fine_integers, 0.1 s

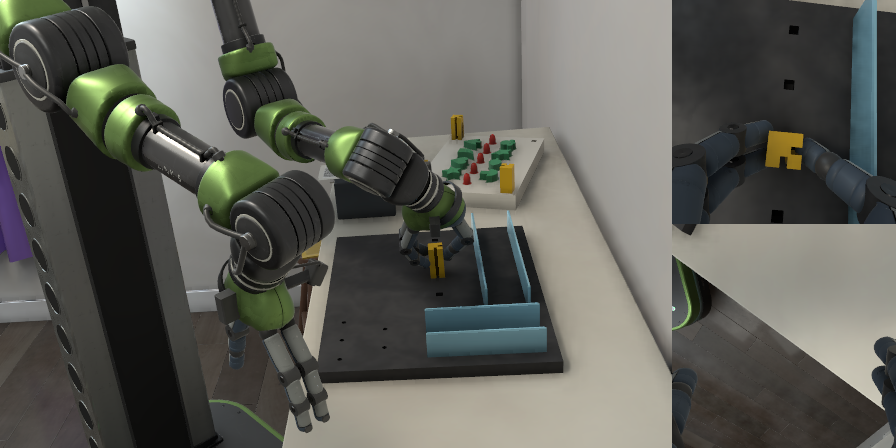R 666 -124 114, 0 0 -100, 100 0 0, 126, tips 0 -75 146, 12 74 147, -12 74 147. L 508 286 57, -34 32 -88, 68 74 0, 16, tips 0 17 145, 12 -16 146, -12 -17 146. Base. Camera 1334 -499 656, -73 53 -42, 63 77 -11
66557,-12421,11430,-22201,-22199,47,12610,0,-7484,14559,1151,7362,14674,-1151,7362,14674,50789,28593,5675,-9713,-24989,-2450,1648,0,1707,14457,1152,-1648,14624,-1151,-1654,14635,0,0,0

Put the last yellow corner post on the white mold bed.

66566,-12421,11428,-22201,-22200,48,12610,0,-7483,14560,1151,7361,14675,-1151,7361,14675,50791,28595,5639,-9717,-24989,-2448,73,0,-737,13298,1151,343,13838,-1151,156,13885,1,2,-1
